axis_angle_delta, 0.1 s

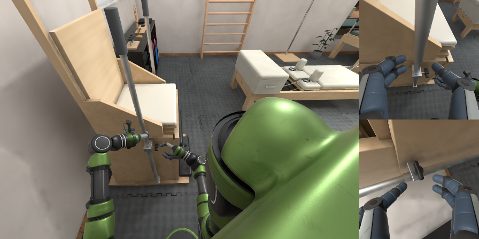R 510 -363 704, 88 27 -39, -40 -1 -92, 50, tips 0 -33 145, 12 34 146, -12 34 146. L 579 -273 895, 49 -64 -59, -80 -61 0, 50, tips 0 34 145, 12 -33 147, -12 -32 146. Camera 88 -61 1484, 48 -51 -71, -73 -69 0

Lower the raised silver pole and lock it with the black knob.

right position: -3.1 0.0 1.1; rotation: 0.65 0.08 0.75 0.1; gripper: 5.0; thumb: 0.0 -0.1 0.0; index: 0.0 -0.1 0.0; middle: 0.0 -0.1 0.0
left position: -1.3 1.8 1.6; rotation: 0.25 0.91 -0.34 0.1; thumb: 0.0 0.0 0.0; index: 0.0 0.0 0.0; middle: 0.0 0.0 0.0
